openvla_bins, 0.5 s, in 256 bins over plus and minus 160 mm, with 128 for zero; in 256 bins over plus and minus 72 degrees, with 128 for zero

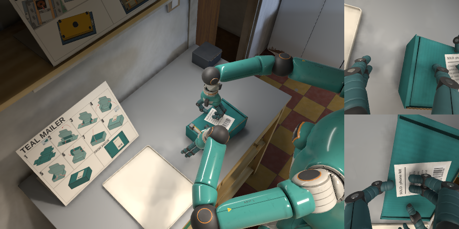R 171 1 1365, 9 64 76, 85 35 -40, 26, tips 0 -23 129, 12 21 130, -12 21 130. L 100 109 1292, -26 16 95, 62 -73 29, 126, tips 0 76 144, 12 -73 147, -12 -73 147. Base. Camera 2008, -1 -60 -80

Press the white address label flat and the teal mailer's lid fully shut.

133 131 126 128 128 128 54 128 128 128 128 128 128 128 128 128 128 128 128 128 128 128 236 128 126 129 128 128 128 128 128 128 128 128 128
